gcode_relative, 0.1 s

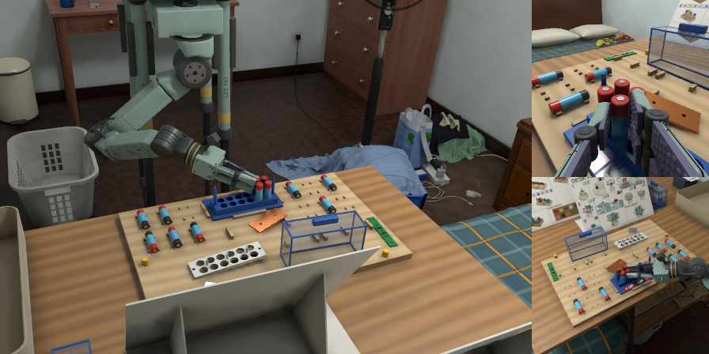R 691 39 80, 61 75 -25, 78 -63 1, 19. Base. Camera 1818 -359 833, -79 31 -53, 34 94 4

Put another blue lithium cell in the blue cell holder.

G91 G1 X0.0 Y0.0 Z0.0 A0.0 B0.0 C0.0 S32.2
